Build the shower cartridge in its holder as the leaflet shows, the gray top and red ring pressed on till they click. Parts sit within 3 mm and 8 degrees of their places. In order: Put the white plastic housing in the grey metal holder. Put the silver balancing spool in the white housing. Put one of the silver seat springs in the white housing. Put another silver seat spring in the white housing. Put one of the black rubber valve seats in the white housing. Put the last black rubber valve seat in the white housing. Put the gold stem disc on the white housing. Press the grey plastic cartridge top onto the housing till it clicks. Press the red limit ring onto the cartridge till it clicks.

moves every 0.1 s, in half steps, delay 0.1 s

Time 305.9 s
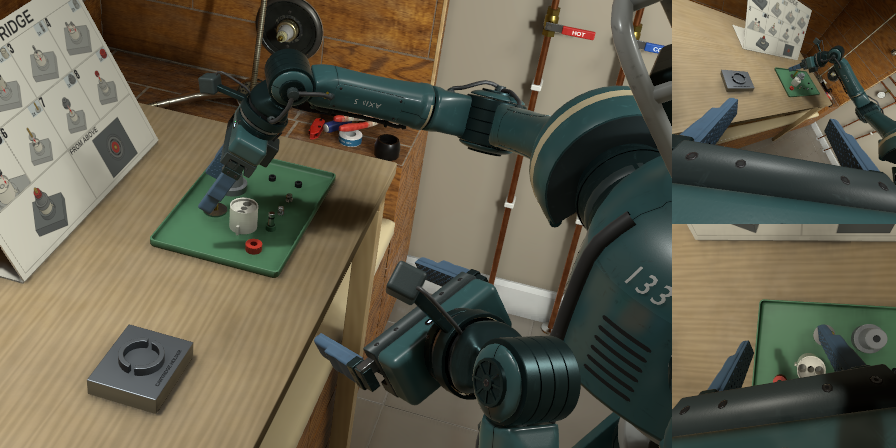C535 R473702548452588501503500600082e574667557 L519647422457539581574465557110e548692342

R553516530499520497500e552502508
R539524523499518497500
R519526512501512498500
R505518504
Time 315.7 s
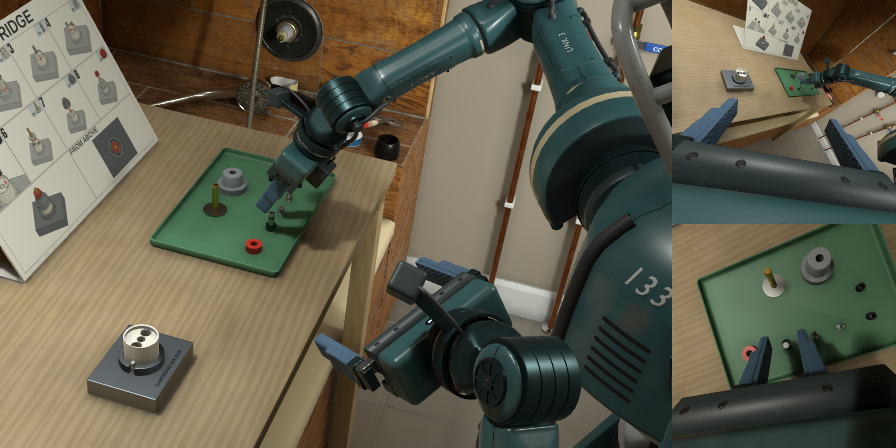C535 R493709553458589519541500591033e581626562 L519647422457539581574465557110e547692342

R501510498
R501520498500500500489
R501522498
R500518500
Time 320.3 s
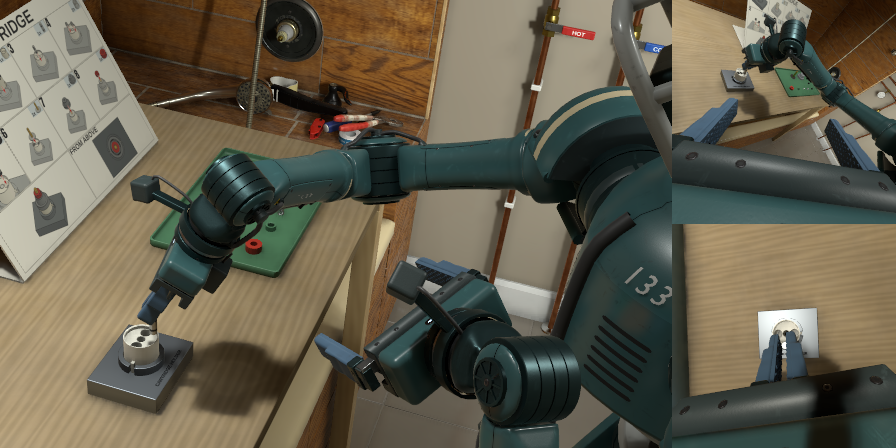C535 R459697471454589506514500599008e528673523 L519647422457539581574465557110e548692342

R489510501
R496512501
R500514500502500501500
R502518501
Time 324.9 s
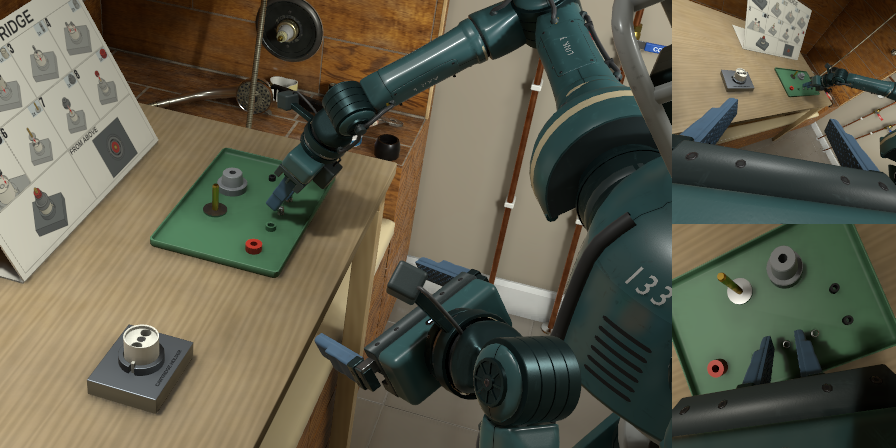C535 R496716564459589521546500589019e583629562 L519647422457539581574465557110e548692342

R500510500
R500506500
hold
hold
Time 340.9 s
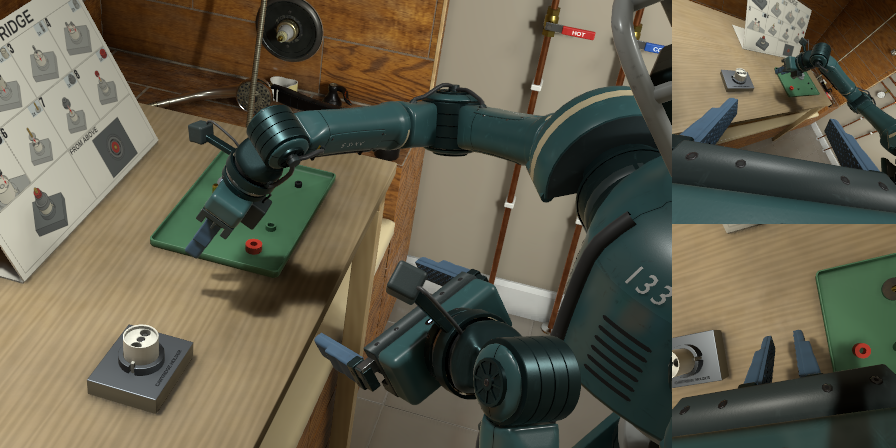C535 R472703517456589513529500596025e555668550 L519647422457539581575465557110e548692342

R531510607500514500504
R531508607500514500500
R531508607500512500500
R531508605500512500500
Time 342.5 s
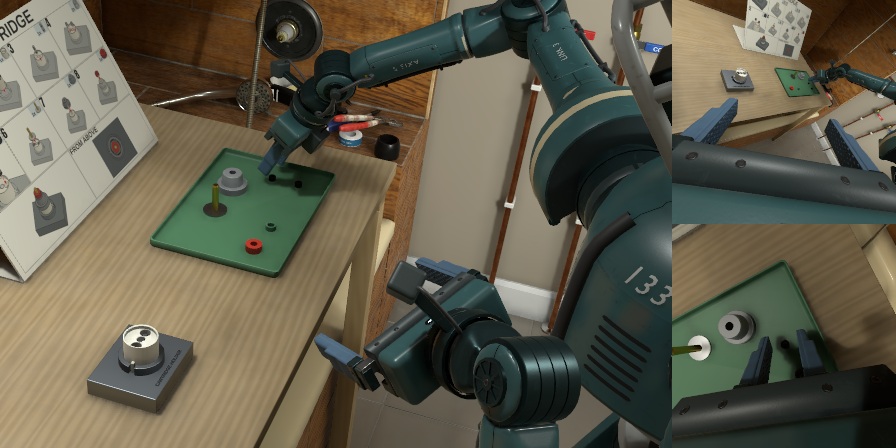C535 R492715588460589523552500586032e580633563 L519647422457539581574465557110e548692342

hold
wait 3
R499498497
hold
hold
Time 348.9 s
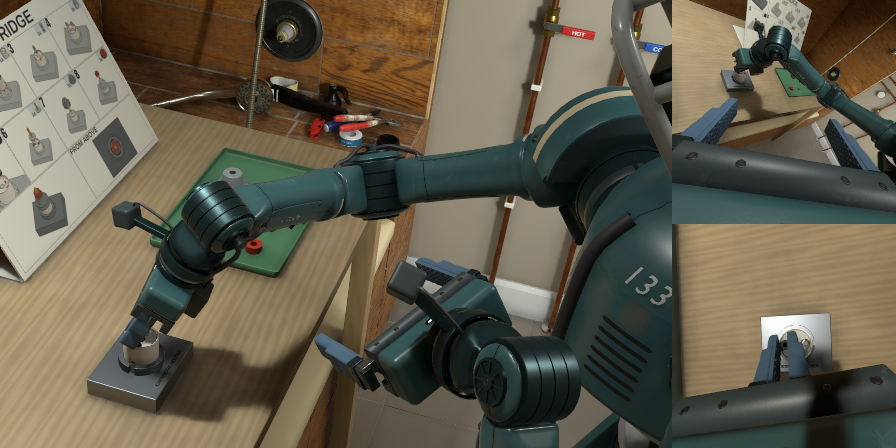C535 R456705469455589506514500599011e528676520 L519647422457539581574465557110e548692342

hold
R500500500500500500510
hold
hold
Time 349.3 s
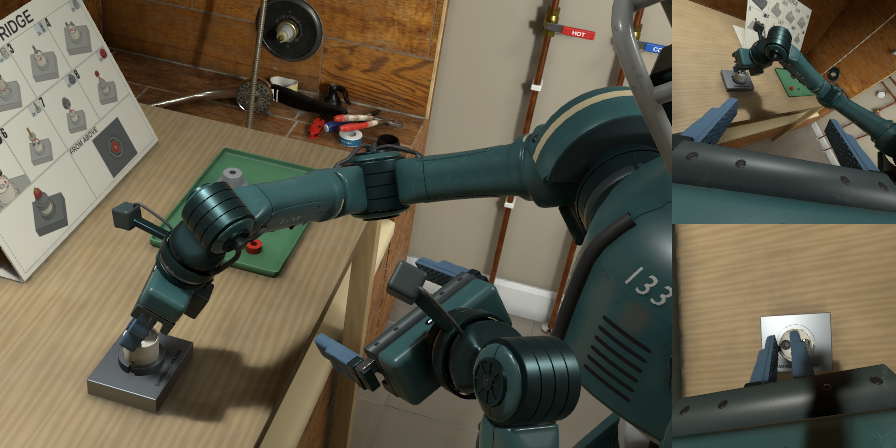C535 R456705469455589506514500599021e528676520 L519647422457539581574465557110e548692342

hold
R504492506
R513480513
R522476535500502500500
R532482565500504500500
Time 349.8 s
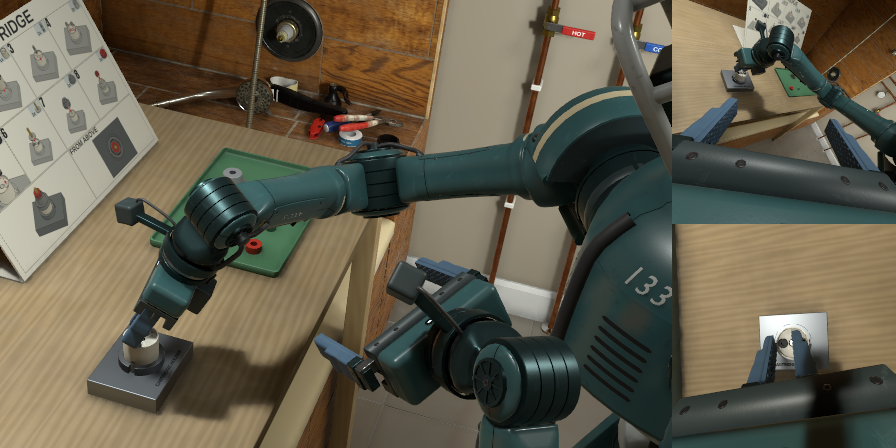C535 R458702471455589506514500599021e530675523 L519647422457539581574465557110e548692342

R537494588500508500503
R538502596500510500500
R538508598501512498500
R537508600501512498500
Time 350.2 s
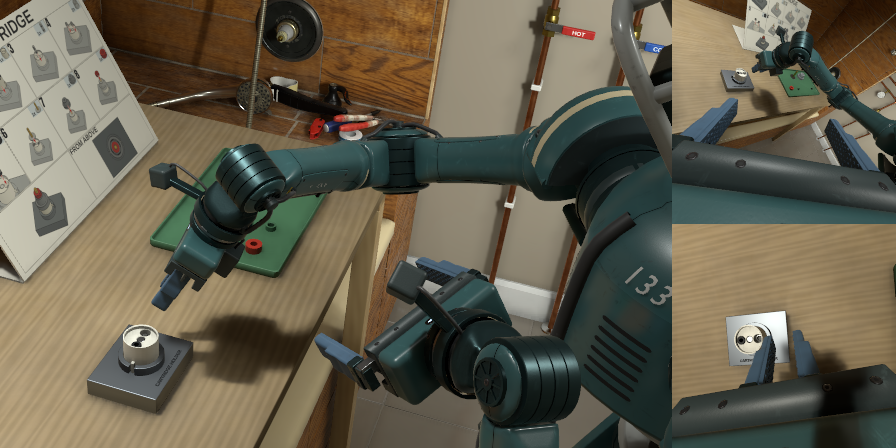C535 R466701489455589509520500598024e541673538 L519647422457539581575465557110e548692342

R538508598500512500500
R538508598500512500500
R538508598498512499503
R538508598498512499500
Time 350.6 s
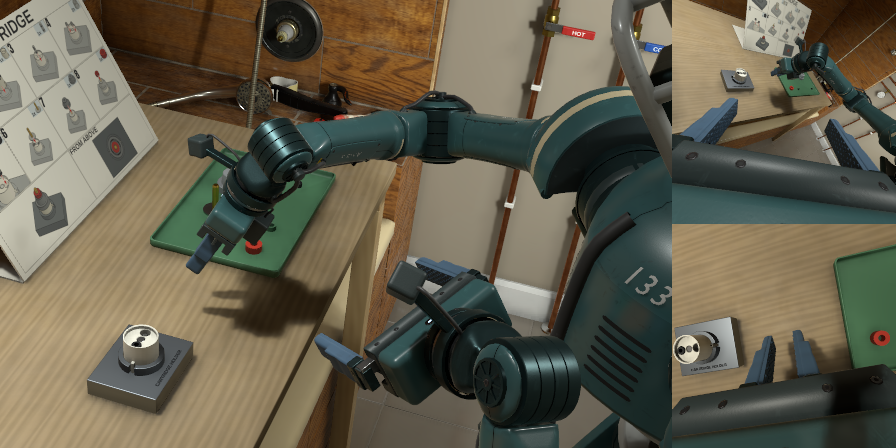C535 R474702510456589513529500596024e557666552 L519647422457539581575465557110e548692342

R537508600500512500500
R538508598501512498500
R539508599501512498503
R539508599500512500500
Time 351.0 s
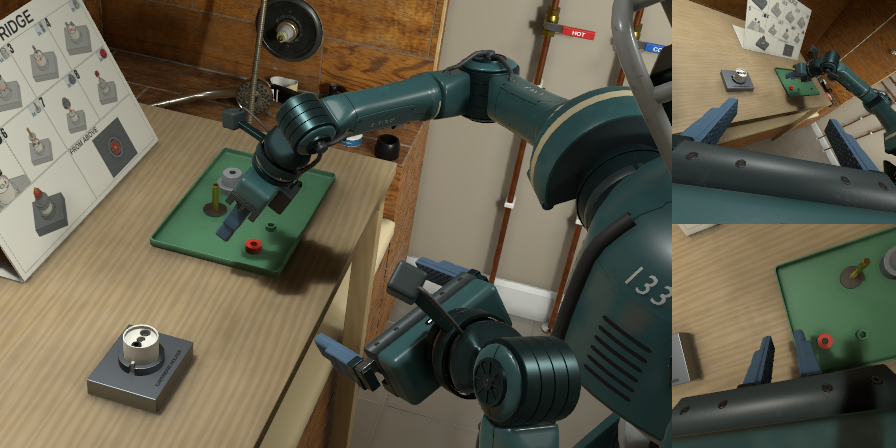C535 R481704529458589516536500593027e568655559 L519647422457539581575465557110e548692342

R538508598500512500500
R537508600500512500500
R539508599500512500503
R539506599500512500500
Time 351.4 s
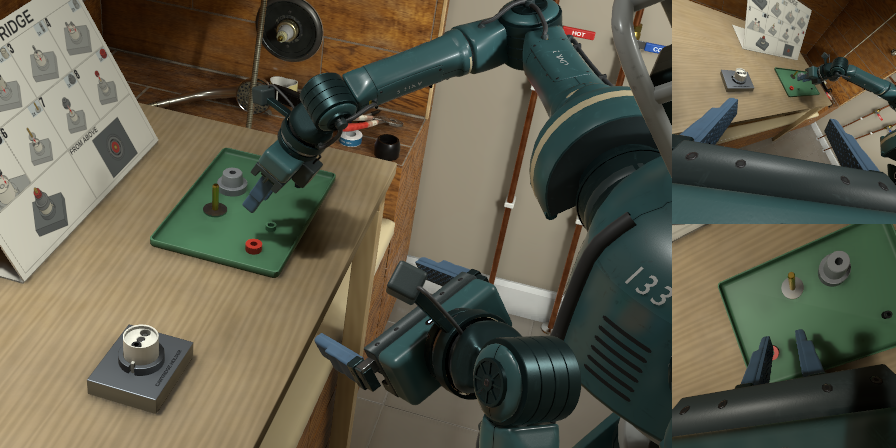C535 R490706553459589520545500589033e582631563 L519647422457539581574465557110e548692342

R538510598500512500500
R538514598501512498500
R536520589501508498500
R532524578
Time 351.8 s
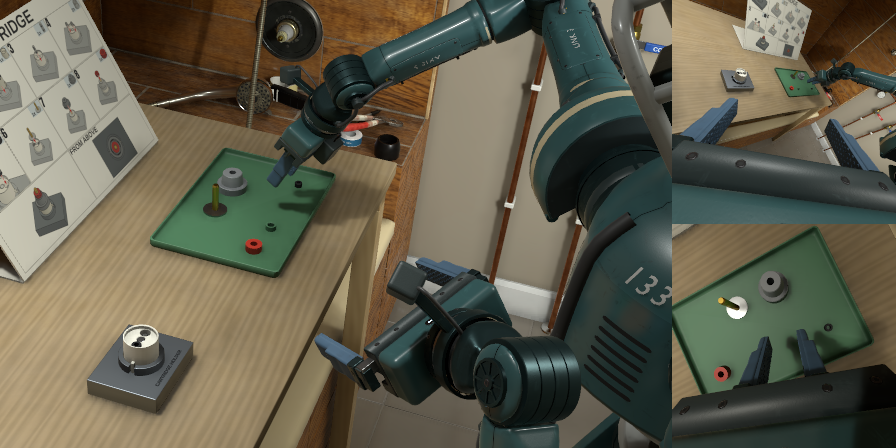C535 R498708571462589523552500585033e585623561 L519647422457539581574465557110e548692342

R524526556502502501500
R512526533
R506520514
hold
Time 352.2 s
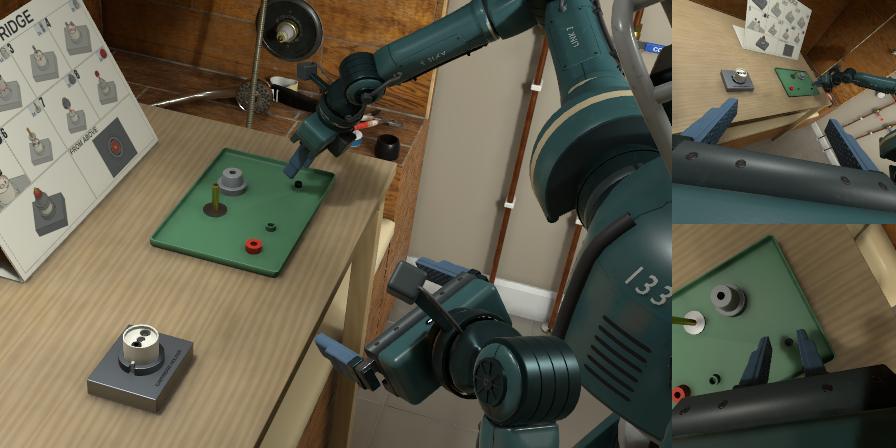C535 R503714584462589525554500584033e585623561 L519647422457539581574465557110e548692342

R501502498
hold
hold
R498508499498500499493
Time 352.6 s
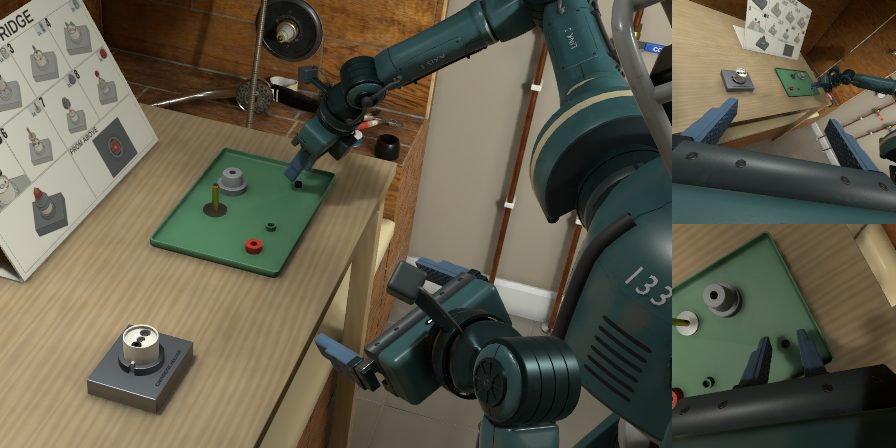C535 R503714584462589525554500584033e585623561 L519647422457539581574465557110e548692342

R496516499498500499488
R498518499500500500500
R500514500502500501497
R500510500
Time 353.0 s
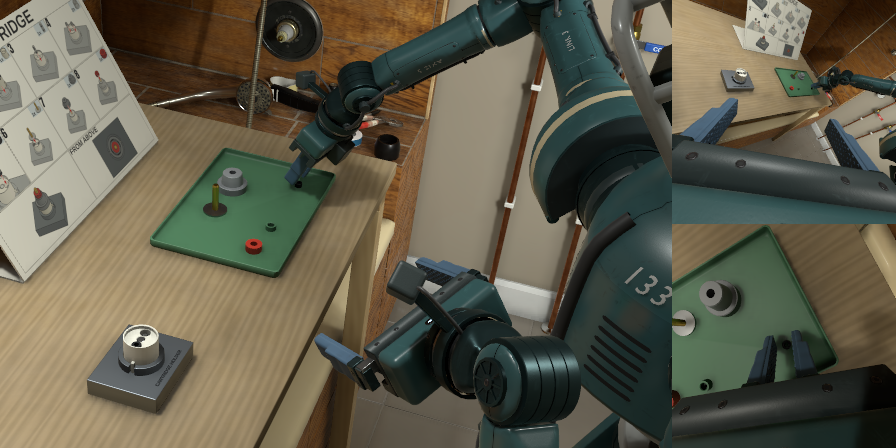C535 R502717584462589524554500584021e584625562 L519647422457539581574465557110e548692342

hold
R500502500
R500500500500500500491
hold
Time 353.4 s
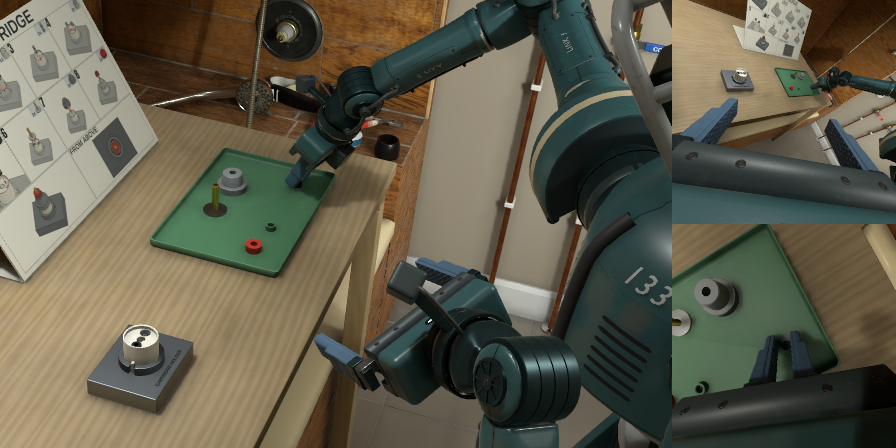C535 R502718584462589525554500584014e584626562 L519647422457539581574465557110e548692342

hold
hold
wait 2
R499482496
R496462486
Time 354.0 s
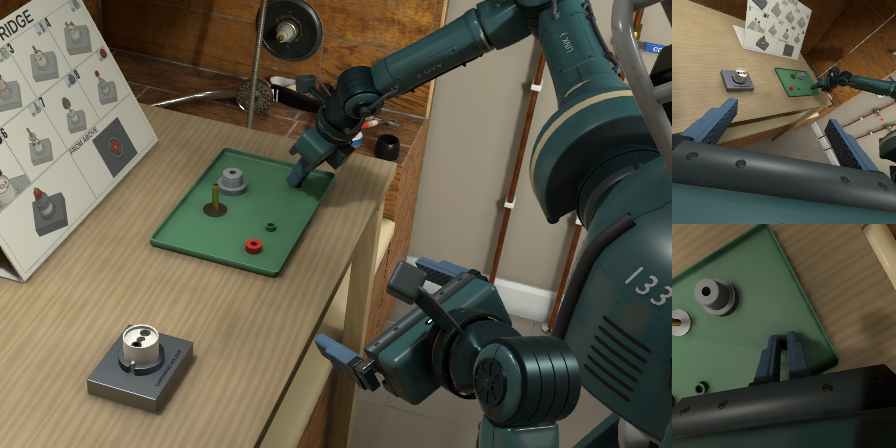C535 R502718584462589524554500584011e584625562 L519647422457539581574465557110e548692342

R486450458500498500500
R477452427498496499500
R469462408500492500500
R467474401500490500500
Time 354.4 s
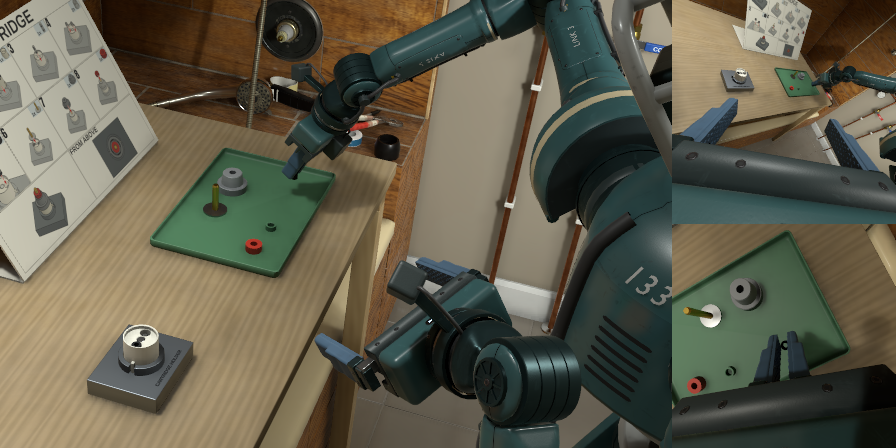C535 R499708573461589523552500585011e585622561 L519647422457539581574465557110e548692342

R466486397500488500500
R467490395500486500500
R467492393498486499500
R465490394498486499500
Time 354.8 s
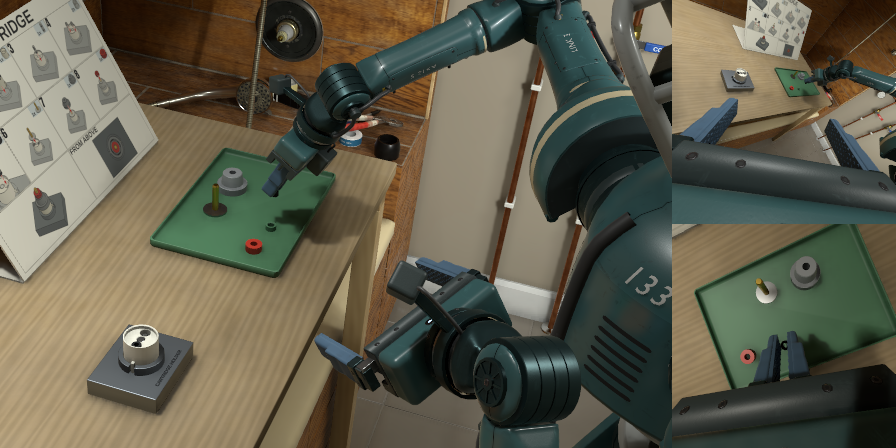C535 R492705551460589520544500590011e580633563 L519647422457539581574465557110e548692342

R465490394500486500500
R465490394500486500500
R467492395500486500500e434602470
R467492395500486500500e428584462
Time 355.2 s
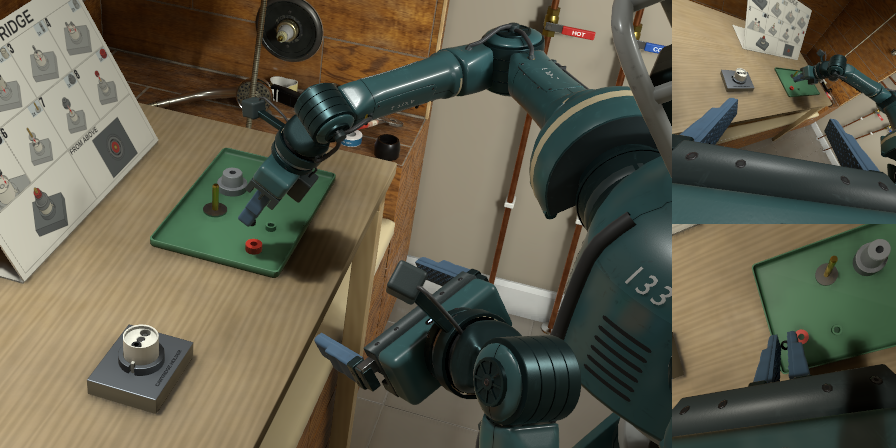C535 R485702528458589515534500594011e569656559 L519647422457539581574465557110e548692342

R467490393500486500500
R467490393500486500500
R467492395500486500500
R465494394500486500500
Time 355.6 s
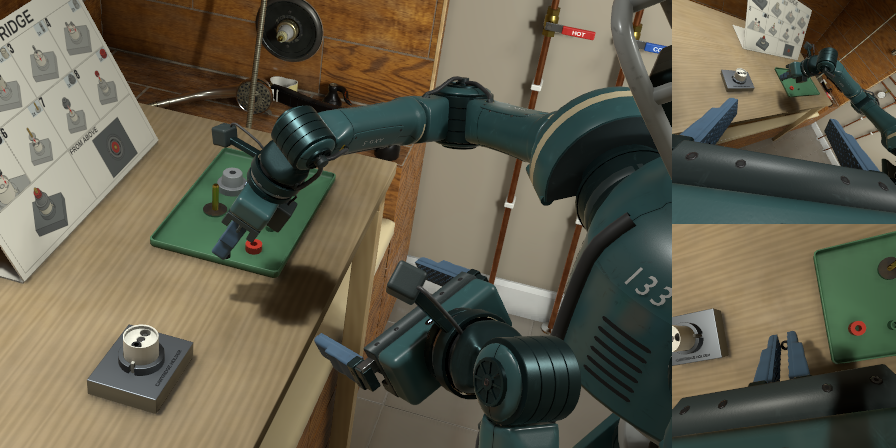C535 R478701508457589512526500597011e556667551 L519647422457539581574465557110e547692342

R462496395500486500500
R462498397499488502500
R465502407499492502500
R469506421500496500500
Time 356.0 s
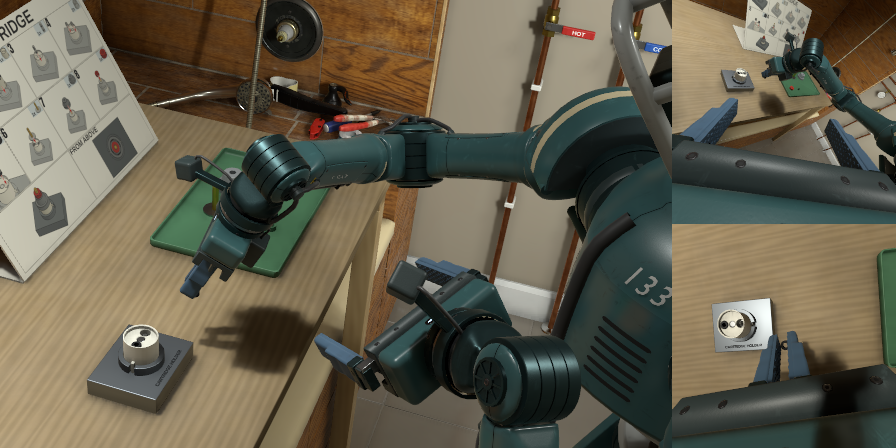C535 R469700483455589507516500599011e537676532 L519647422457539581574465557110e547692342

R475506441
R484504465
R492502485
hold
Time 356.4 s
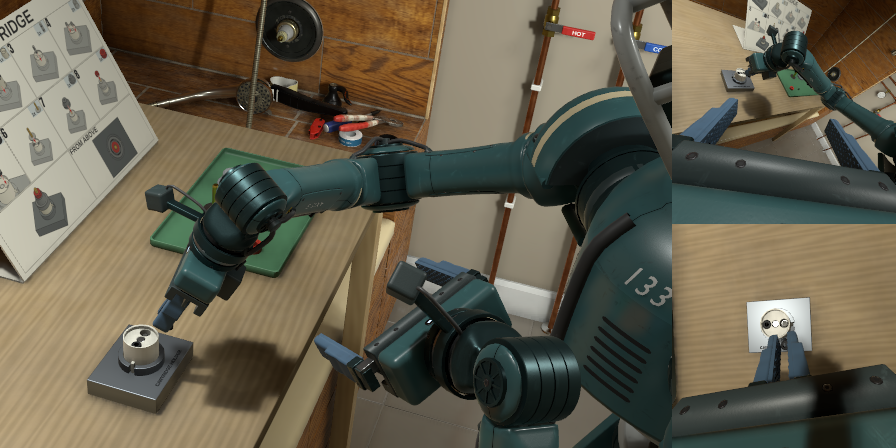C535 R465701472456589507515500599011e532677524 L519647422457539581574465557110e547692342

hold
hold
hold
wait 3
R489502507
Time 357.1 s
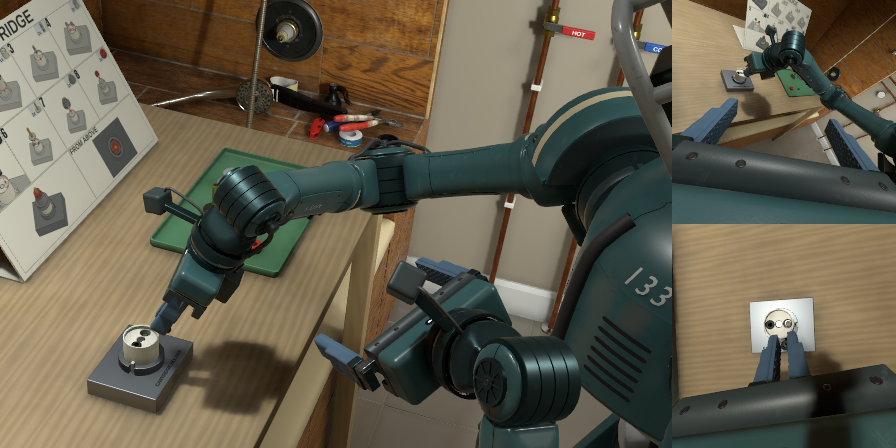C535 R465701472455589506515500599011e532677525 L519647422457539581574465557110e547692342

R477502512
R471502512
R474502510
R480504508
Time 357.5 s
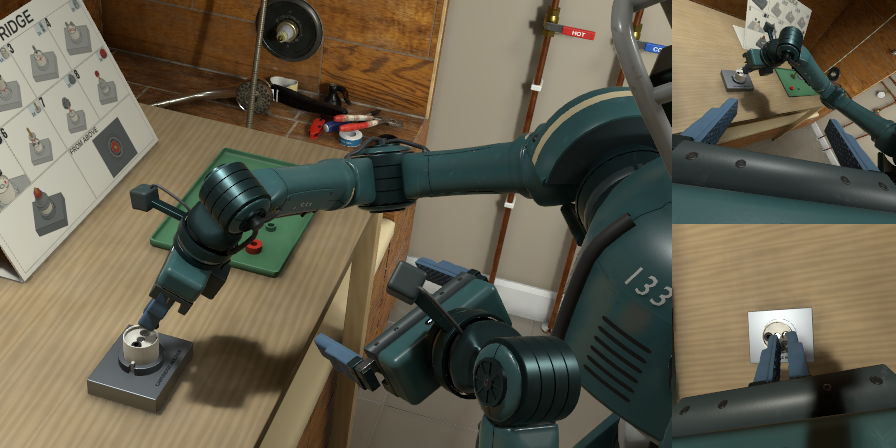C535 R459702474456589507515500599011e531676524 L519647422457539581574465557110e547692342

R491508503
R497512501
R500512500
R500510500
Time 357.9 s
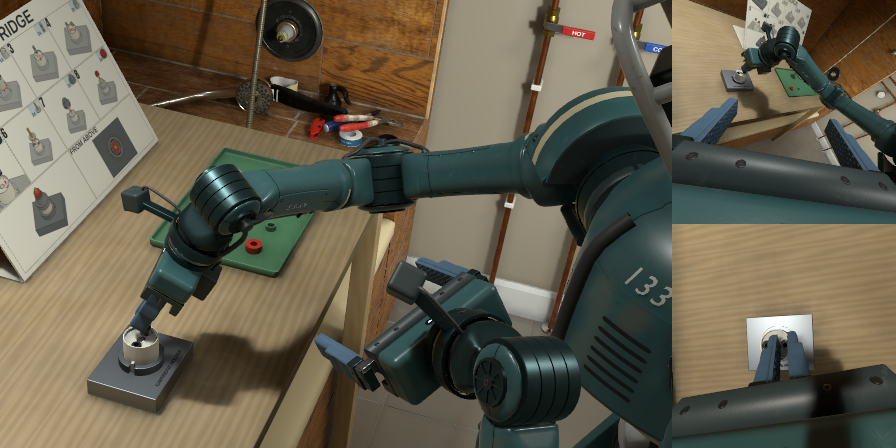C535 R458703475456589506515500599011e531676524 L519647422457539581574465557110e547692342

R500508500
hold
hold
R498500499
R498500499500500500510
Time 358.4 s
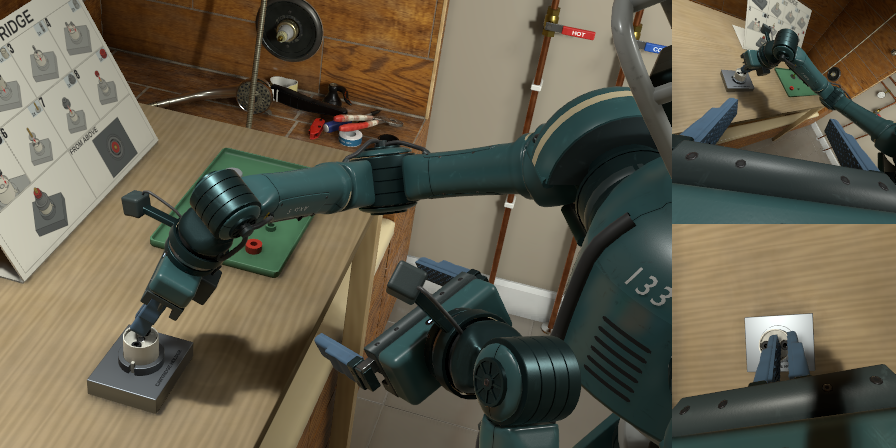C535 R458705475455589506515500599011e531677524 L519647422457539581574465557110e547692342

hold
hold
hold
R500498500
R506486508
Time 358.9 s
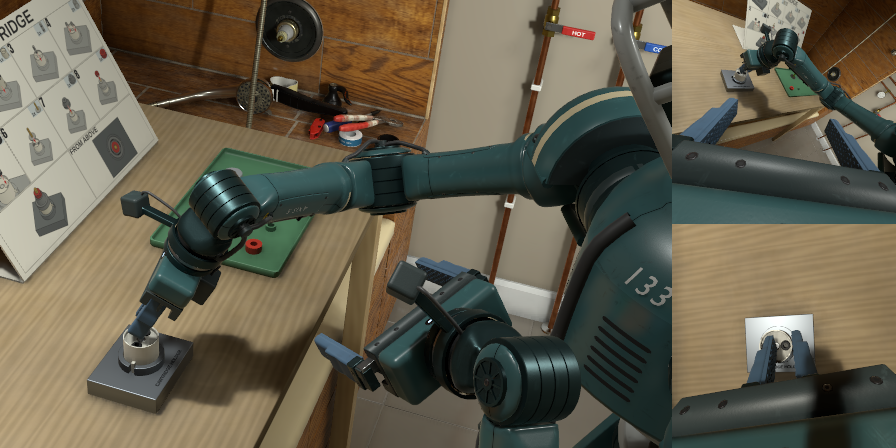C535 R458705475455589506515500599021e531677524 L519647422457539581574465557110e547692342

R510474520
R514474553500502500500
R518480581500506500504
R516490600500508500500
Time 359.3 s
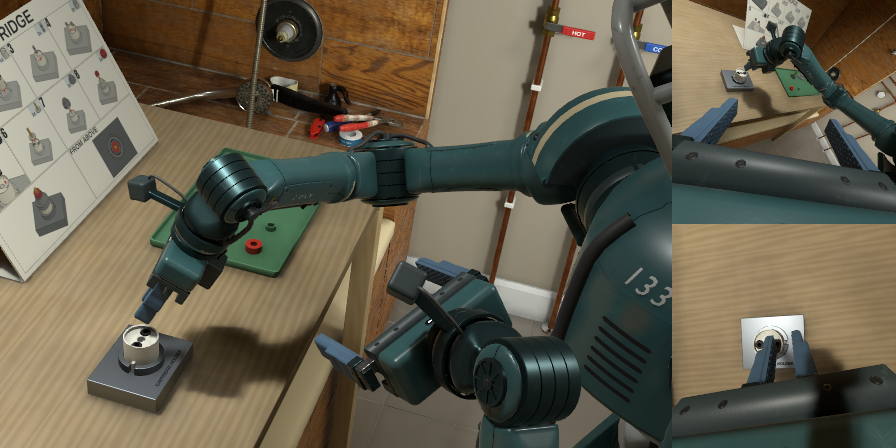C535 R460701480455589507515500599021e533675528 L519647422457539581574465557110e547692342

R515496602499510502504
R514500601499510502500
R515500604502510501503
R515500604502510501500
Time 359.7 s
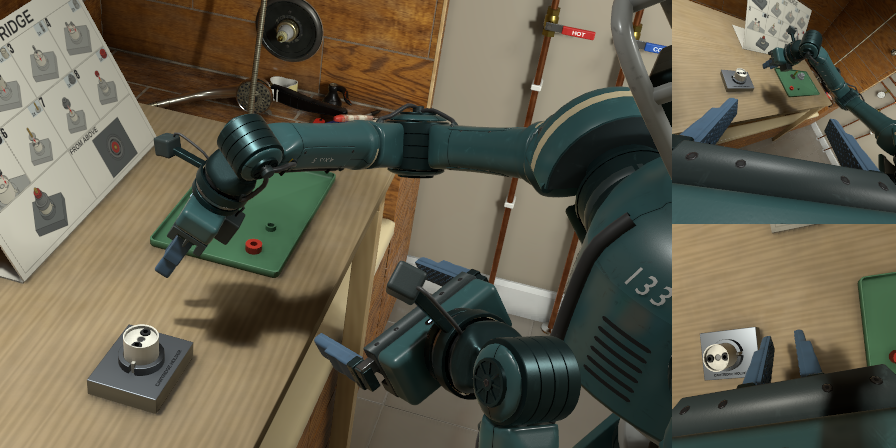C535 R464699504455589510522500597030e547670544 L519647422457539581575465557110e548692342

R515500604500510500503
R515500604500512500500
R515500604501512503500
R514500601501510503500
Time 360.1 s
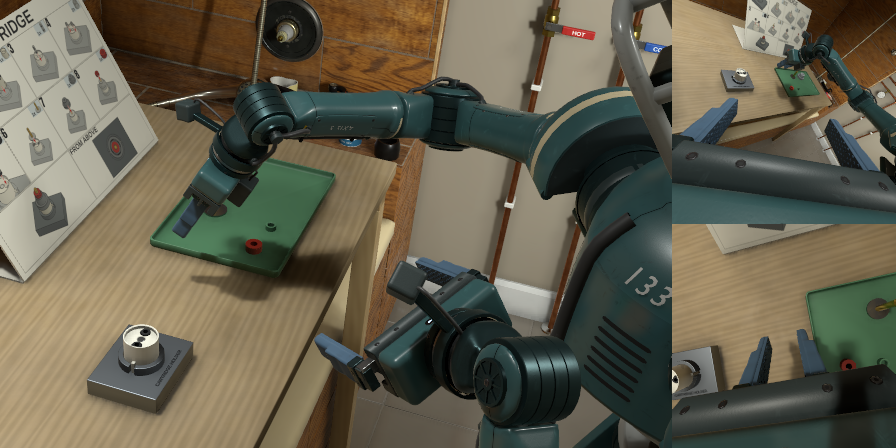C535 R467699527455588514530500595033e558663554 L519647422457539581574465557110e548692342

R513500603500510500503
R515502604500510500500
R516508600501510503500
R513514588
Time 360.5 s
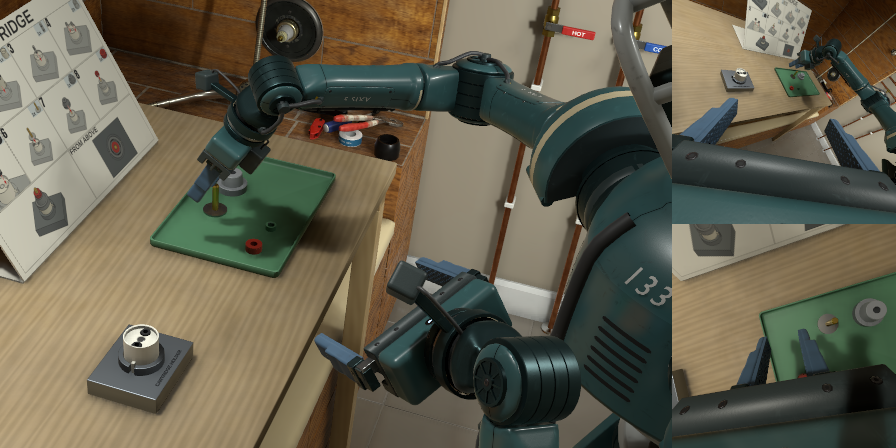C535 R470699549456588518537500593036e567655559 L519647422457539581574465557110e547692342

R510520573500504500500
R507524549
R505522525
R501512509
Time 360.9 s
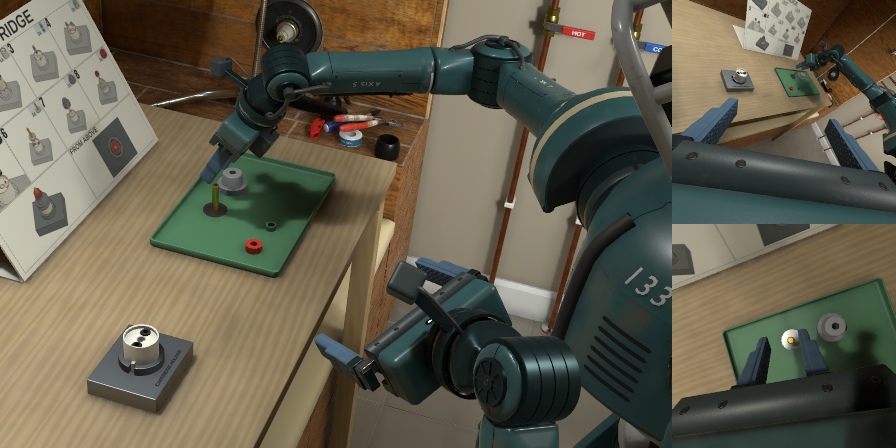C535 R472704562456588519540500592036e571652561 L519647422457539581574465557110e547692342

hold
hold
hold
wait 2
R499500497
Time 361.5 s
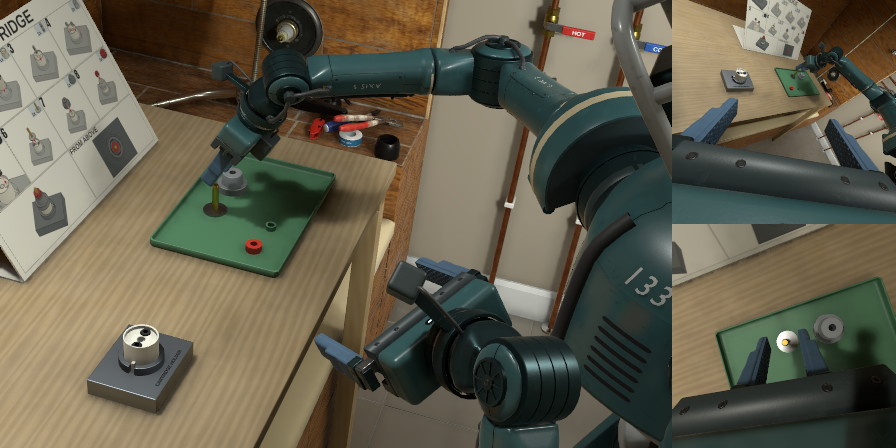C535 R472705563456588519540500592036e571652561 L519647422457539581574465557110e547692342

hold
hold
hold
R500512500500500500494
R499522502500500500487
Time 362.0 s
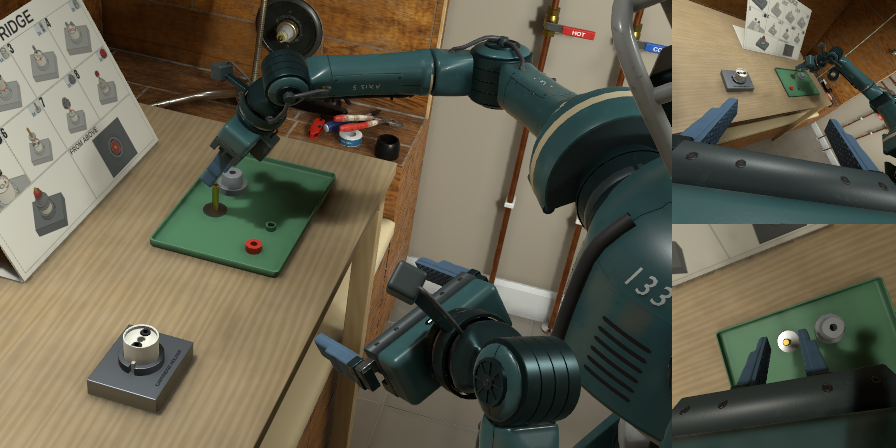C535 R472705562456588519540500592032e570653560 L519647422457539581574465557110e547692342

R499528502
R500528500500500500495
R501526498
R500520500
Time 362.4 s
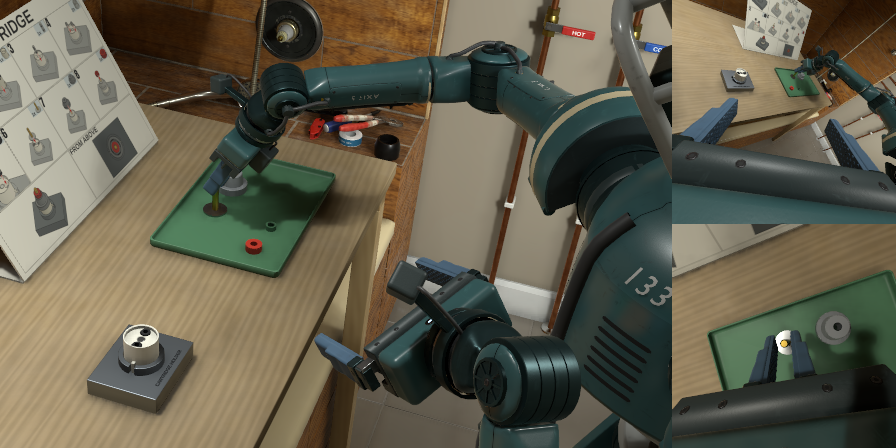C535 R472711562456588519540500592018e570655560 L519647422457539581574465557110e547692342

R500512500
R500506500
hold
hold
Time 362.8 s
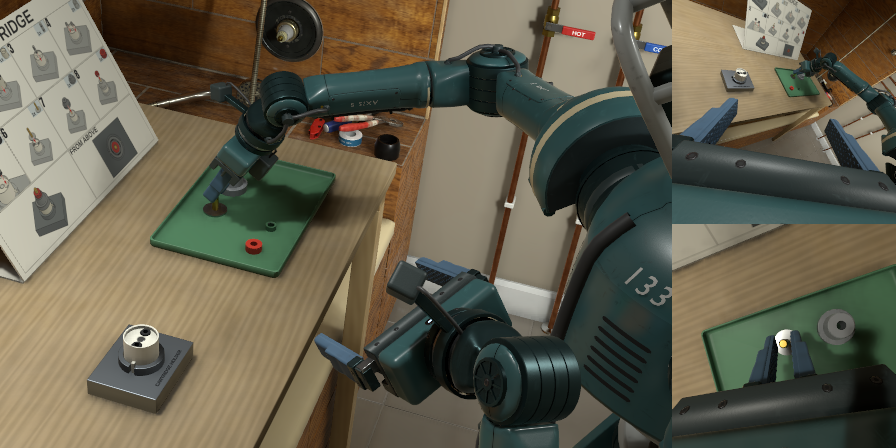C535 R472713562456588519540500592018e570655560 L519647422457539581574465557110e547692342

R500500500500500500482
hold
hold
hold
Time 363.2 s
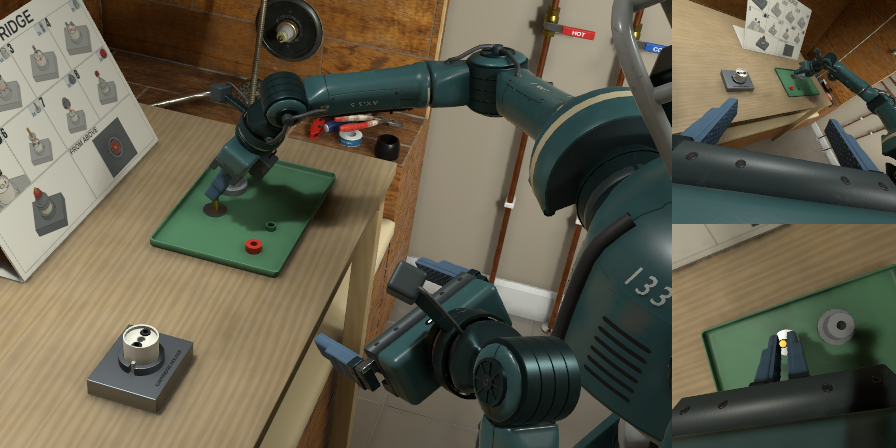C535 R472713562456588519540500592009e570655560 L519647422457539581574465557110e547692342

hold
hold
R499480496
R500462487
R499450458500498500500
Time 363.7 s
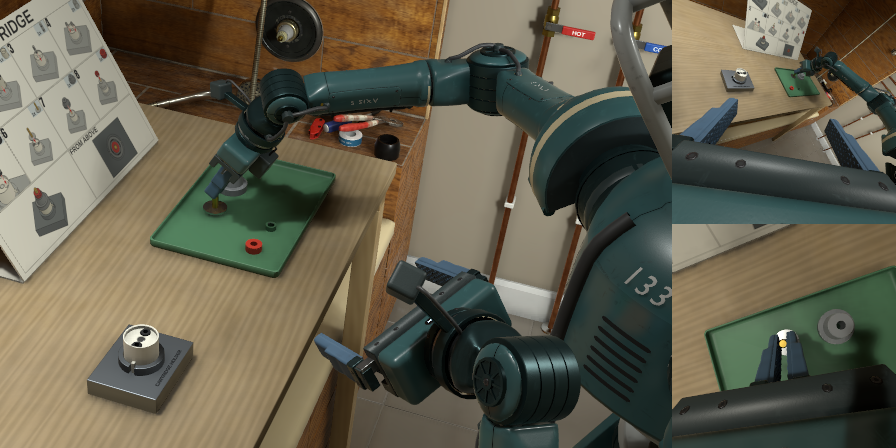C535 R472710562456588519540500592009e570655560 L519647422457539581574465557110e547692342

R497450425500496500500
R495458404500494500500
R496472396500492500500
R495482393500490500500
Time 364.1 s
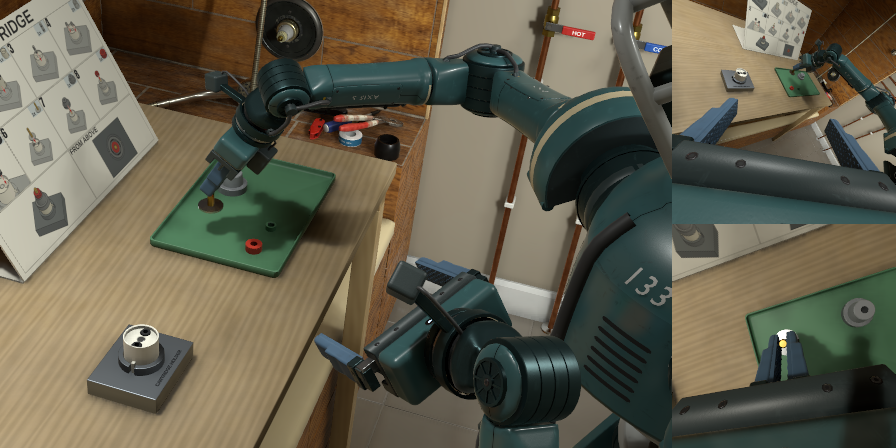C535 R471701545455588518536500593009e568655559 L519647422457539581574465557110e547692342

R495486391500488500500
R496488389500488500500
R497488392500488500500
R495486393498490499500
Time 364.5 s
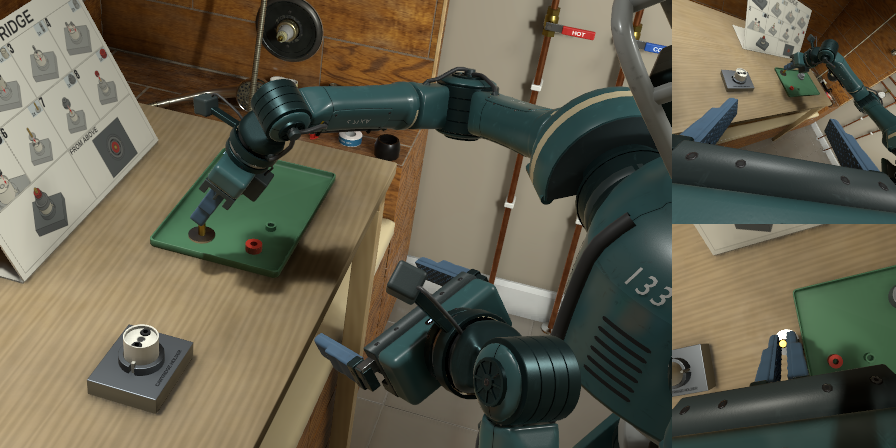C535 R470698519454588514528500596009e557665552 L519647422457539581574465557110e547692342

R495486391498490499500
R495488391500488500500
R495490391500488500500
R493494393500490500500
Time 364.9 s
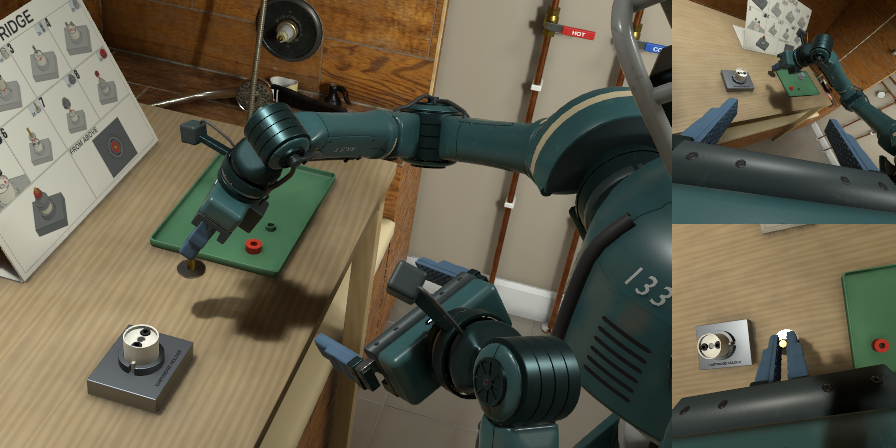C535 R469695499453588510521500598009e547670545 L519647422457539581574465557110e547692342

R491498392500490500500
R490502402500492500500
R489504417e456500448
R492504441e468488469
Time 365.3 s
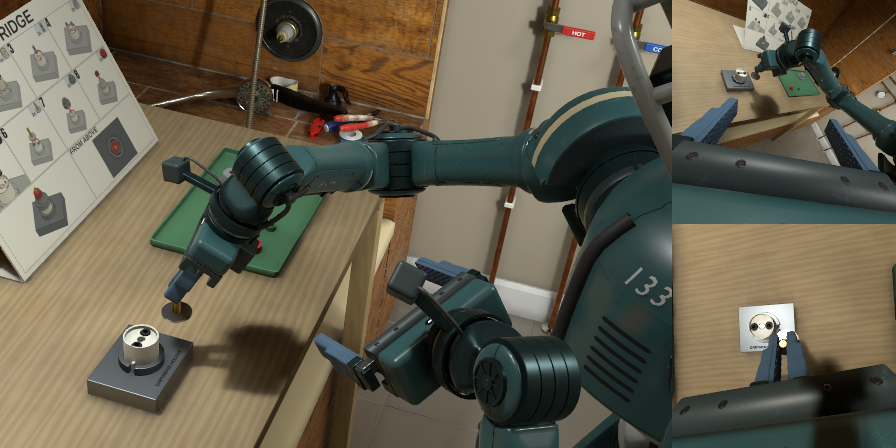C535 R467695475453588507515500599009e533674528 L519647422457539581574465557110e547692342

R493502462e481490481
R498502480
hold
hold
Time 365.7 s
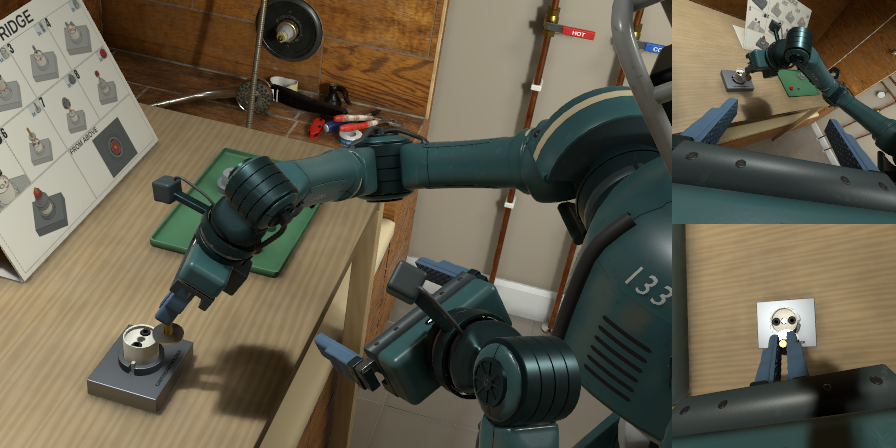C535 R466696470453588507515500599009e530673525 L519647422457539581574465557110e548692342

hold
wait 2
R484500503
R471500505
R465500505
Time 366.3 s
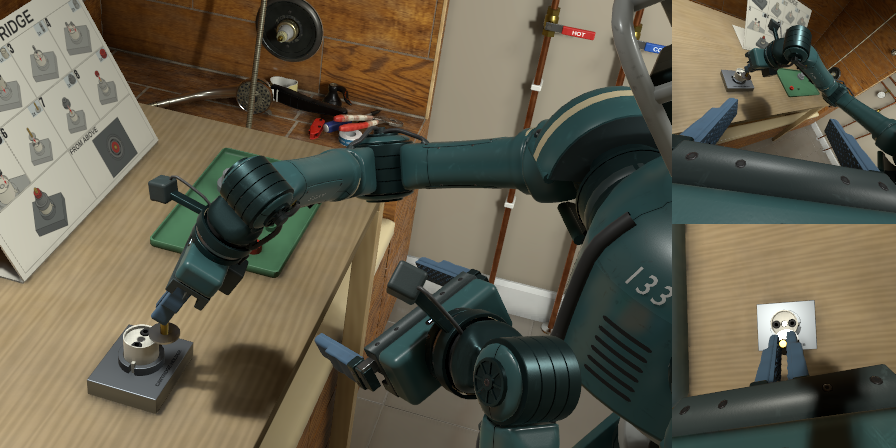C535 R463696471453588507515500599009e529672525 L519647422457539581574465557110e548692342

R467502506
R477506505
R489510503
R496510499
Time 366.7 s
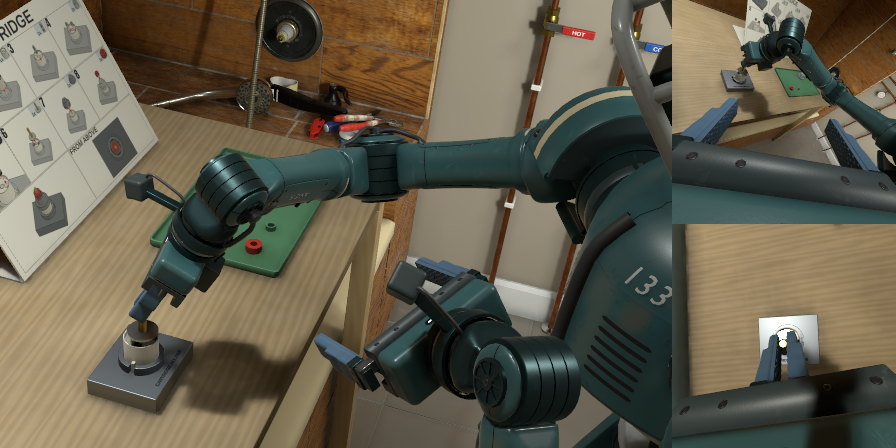C535 R458697472453588507515500599009e528672523 L519647422457539581574465557110e548692342

R500510500
R500510500
R500508500
hold
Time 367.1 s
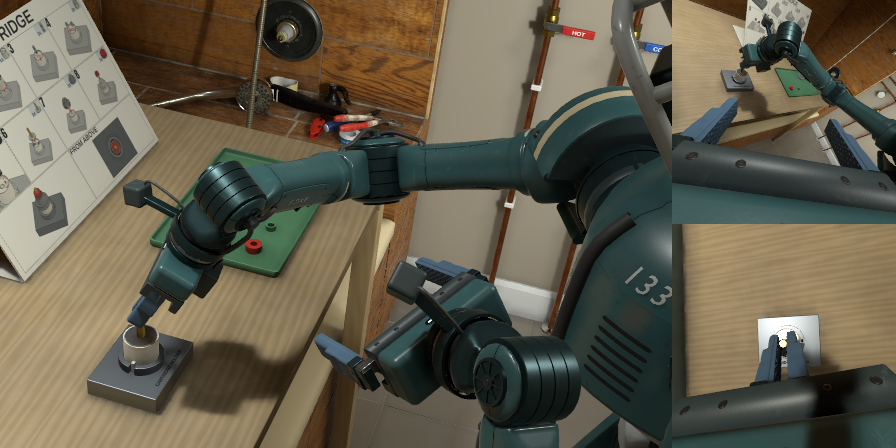C535 R458699472453588507515500599009e529673523 L519647422457539581574465557110e548692342

hold
hold
R500502500500498500510
R500502500500498500509
